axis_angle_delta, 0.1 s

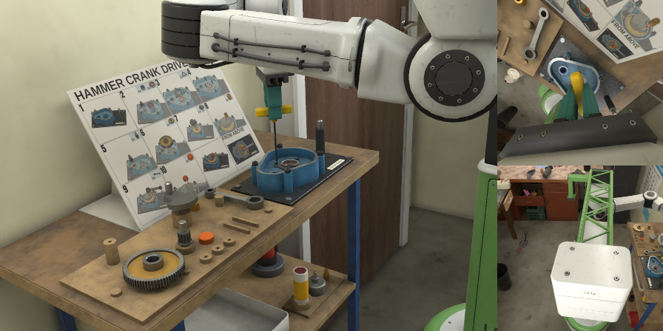R 127 -482 1018, 0 0 -100, -58 -81 0, 15. Base. Camera 983 283 1376, -65 -65 -38, -68 73 -7

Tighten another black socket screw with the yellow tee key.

position: 0.0 0.0 0.0; rotation: 0.00 0.00 1.00 27.5; gripper: 0.0
base: 0.0 0.0 0.0
